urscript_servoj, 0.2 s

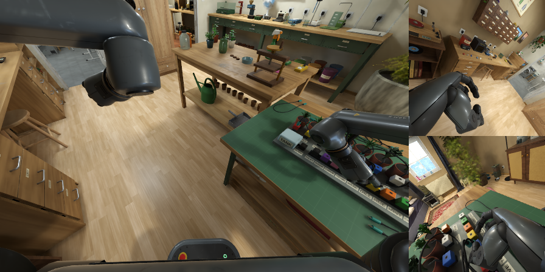R joints 79 98 -104 99 -110 106 46, 343 -578 87, 7 -84 -54, -97 6 -23, 9, tips 18 28 108, 26 64 109, 6 44 75, -13 40 67. L joints 138 75 -112 123 -107 104 21, 507 243 344, 90 19 -40, 31 -91 27, 5, tips 17 -31 108, 25 -61 109, 6 -44 75, -13 -40 66. Torso joints 513. Base. Head -1 47. Camera 129 -2 527, 68 -2 -74, -3 -100 0
servoj([1.3714, 1.7111, -1.8198, 1.7360, -1.9237, 1.8540, 0.8005]) # right
rq_move(231) # right
set_thumb([0.018, 0.028, 0.108]) # right
set_index([0.026, 0.064, 0.109]) # right
set_middle([0.006, 0.044, 0.075]) # right
set_ring([-0.013, 0.040, 0.067]) # right
servoj([2.4087, 1.3092, -1.9601, 2.1533, -1.8679, 1.8181, 0.3639]) # left
rq_move(242) # left
set_thumb([0.017, -0.031, 0.108]) # left
set_index([0.025, -0.061, 0.109]) # left
set_middle([0.006, -0.044, 0.075]) # left
set_ring([-0.013, -0.040, 0.066]) # left
set_torso([0.513])
set_base([0.000, 0.000, 0.0000])
set_head([-0.0259, 0.8275])

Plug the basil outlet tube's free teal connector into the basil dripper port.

servoj([1.3618, 1.7139, -1.8211, 1.7080, -1.9327, 1.8317, 0.7720]) # right
set_thumb([0.017, 0.029, 0.108]) # right
set_ring([-0.013, 0.040, 0.066]) # right
servoj([2.4081, 1.3051, -1.9593, 2.1509, -1.8667, 1.8189, 0.3649]) # left
rq_move(243) # left
set_thumb([0.017, -0.032, 0.107]) # left
set_index([0.026, -0.061, 0.109]) # left
set_base([0.000, 0.000, 0.0002])
